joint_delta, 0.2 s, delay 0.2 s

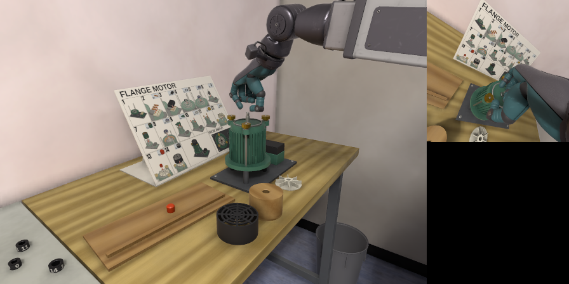R joints 9 98 22 -6 -62 11, 649 -97 1032, -1 0 -100, 95 -32 -1, 14, tips 17 24 104, 17 71 105, 6 36 87, -9 31 79, -19 33 70. Torso joints 667. Base. Camera 296 500 1194, 58 -74 -33, -80 -60 -4

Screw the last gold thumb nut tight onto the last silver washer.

R501485498499515502501t500499500i500500500m500501500r500500499l501500500 B500500500
